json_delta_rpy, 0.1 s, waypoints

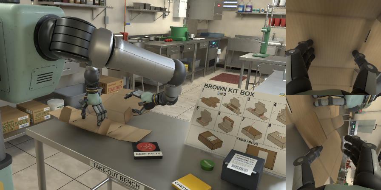R 640 -92 99, 4 94 -33, 0 33 94, 59, tips 0 -39 145, 23 38 146, 0 38 147, -23 38 147. L 507 60 19, 0 -1 -100, 4 100 -1, 105, tips 0 62 145, 23 -60 147, 0 -60 146, -23 -61 146. Base. Camera -472 -739 546, 85 44 -30, 47 -88 5

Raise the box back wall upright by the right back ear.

{"right": {"position": {"x": -20.5, "y": 4.8, "z": 13.1}, "rotation": {"roll": -1.4, "pitch": 1.0, "yaw": 0.3}, "grip": 0.48, "thumb": {"thumb_x": 0.0, "thumb_y": -0.6, "thumb_z": -0.5}, "index": {"index_x": 0.0, "index_y": 0.7, "index_z": 0.0}, "middle": {"middle_x": 0.0, "middle_y": 0.3, "middle_z": 0.0}, "ring": {"ring_x": 0.0, "ring_y": 0.3, "ring_z": -0.6}}, "left": {"position": {"x": -2.2, "y": -0.2, "z": -14.1}, "rotation": {"roll": 0.2, "pitch": 0.0, "yaw": 0.1}, "grip": 0.73, "thumb": {"thumb_x": 0.0, "thumb_y": -5.7, "thumb_z": 1.5}, "index": {"index_x": 0.0, "index_y": -4.8, "index_z": 0.0}, "middle": {"middle_x": 0.0, "middle_y": -1.9, "middle_z": 0.0}, "ring": {"ring_x": 0.0, "ring_y": 0.5, "ring_z": 0.1}}, "base": {"forward": 0.0, "left": 0.2, "turn_left": 0.1}}
